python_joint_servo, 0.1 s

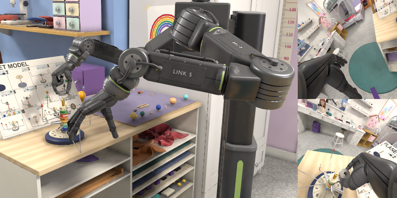R joints 48 23 -48 94 49 -70 26, 558 -14 185, -12 23 -97, 88 48 0, 14, tips 13 21 104, 13 58 105, 6 38 53, -8 36 47, -18 35 42. L joints 115 134 -113 134 66 -62 14, 287 471 216, 0 0 -100, -99 -17 0, 81, tips 13 10 103, 18 -89 104, 3 -90 105, -11 -90 102, -24 -88 86. Torso joints 810. Base. Camera 57 1223 525, 13 -95 -27, -99 -14 2
right.servo_j([0.833, 0.399, -0.838, 1.643, 0.860, -1.227, 0.450])
right.gripper.move(0.014)
right.move_thumb(0.013, 0.021, 0.104)
right.move_index(0.013, 0.058, 0.105)
right.move_middle(0.006, 0.038, 0.053)
right.move_ring(-0.008, 0.036, 0.047)
right.move_little(-0.018, 0.035, 0.042)
left.servo_j([2.001, 2.346, -1.972, 2.344, 1.153, -1.082, 0.236])
left.gripper.move(0.081)
left.move_thumb(0.013, 0.010, 0.103)
left.move_index(0.018, -0.089, 0.104)
left.move_middle(0.003, -0.090, 0.105)
left.move_ring(-0.011, -0.090, 0.102)
left.move_little(-0.024, -0.088, 0.086)
torso.move(0.810)
base.move(0.000, 0.000, 0.000)

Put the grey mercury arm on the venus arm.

right.servo_j([0.829, 0.387, -0.848, 1.655, 0.838, -1.231, 0.470])
right.gripper.move(0.000)
right.move_thumb(0.014, 0.036, 0.100)
right.move_index(0.015, 0.043, 0.101)
right.move_middle(0.006, 0.038, 0.052)
right.move_ring(-0.008, 0.035, 0.048)
right.move_little(-0.018, 0.035, 0.043)
